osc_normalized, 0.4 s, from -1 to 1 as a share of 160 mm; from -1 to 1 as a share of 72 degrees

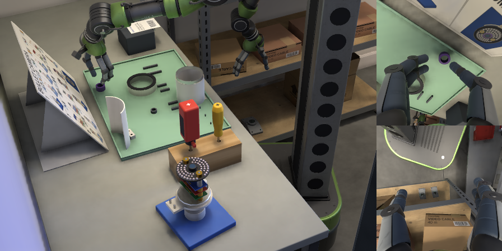R 116 -246 655, 6 15 -99, 91 40 12, 126, tips 0 -75 146, 12 74 147, -12 74 147. L 652 184 932, -2 3 -100, 75 -66 -4, 41, tips 0 29 146, 12 -29 146, -12 -28 146. Base. Camera 298 1639 1902, 4 -77 -63, -100 -1 -4

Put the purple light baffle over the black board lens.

[0.000, 0.000, 0.000, 0.000, 0.000, 0.000, -1.00, 0.000, 0.000, 0.000, 0.000, 0.000, 0.000, 0.000, 0.000, 0.000, 0.017, -0.023, -0.026, -0.002, 0.002, -0.007, 0.35, 0.000, 0.000, 0.000, 0.000, 0.000, 0.000, 0.000, 0.000, 0.000, 0.000, 0.000, 0.000]
